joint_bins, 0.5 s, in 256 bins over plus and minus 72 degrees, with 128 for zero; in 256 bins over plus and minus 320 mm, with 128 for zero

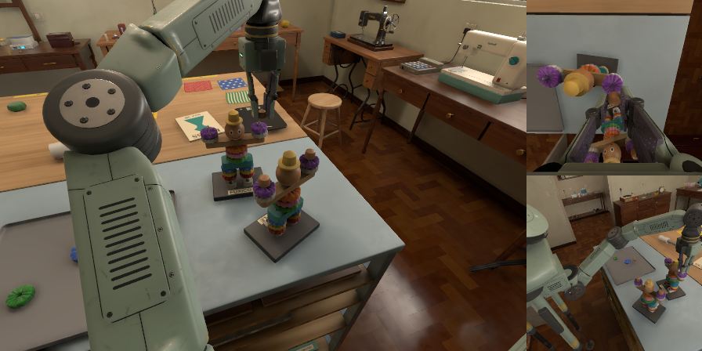R joints -5 119 82 63 66 109 -55, 712 -298 1083, 0 0 -100, -18 -98 0, 19. Torso joints 599. Base. Camera 231 -41 1338, 67 -37 -64, -48 -88 0

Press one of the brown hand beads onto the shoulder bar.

129 127 130 125 130 128 131 24 128 128 128 128
